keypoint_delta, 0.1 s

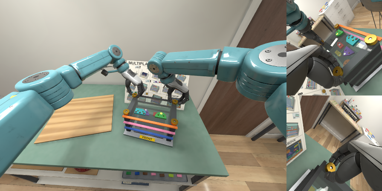R 164 340 370, 1 100 0, 99 0 -17, 27, tips 15 24 125, 24 65 125, 6 66 125. L -46 340 426, 0 100 0, -94 0 34, 26, tips 16 -25 124, 24 -66 126, 6 -66 125. Base. Head 4 39. Camera 509, 0 63 77, 100 0 0

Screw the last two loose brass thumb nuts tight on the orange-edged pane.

R501501500494500501503500500t500499500i500503500m500502500 L500500500496500502504500499t500502500i500498500m500498500 B500500500 E500500
